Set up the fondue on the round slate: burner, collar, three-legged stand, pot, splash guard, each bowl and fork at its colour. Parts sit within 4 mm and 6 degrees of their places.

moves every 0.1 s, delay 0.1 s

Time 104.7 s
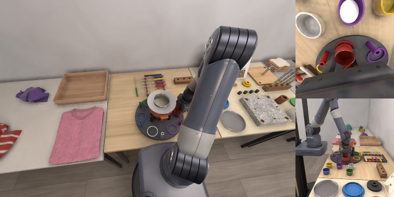C554 R552679352483599499511500401055e552544320 E493554

hold
hold
R500501500500500502500
R500503500500499503500
R500504499
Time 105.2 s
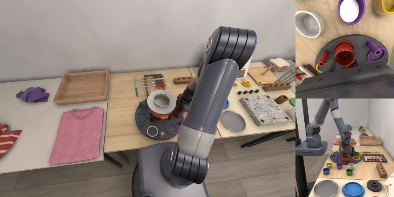C554 R552680352481598498511501401055e552545321 E493554

R500504499
R500505499
R500505500
R500504500
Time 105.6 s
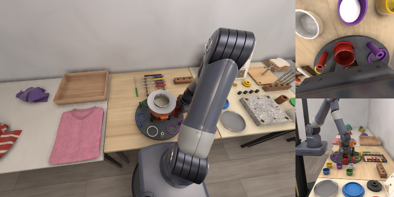C554 R552682352481598498511501401055e553546323 E493554

hold
hold
R500501499500500500513
hold
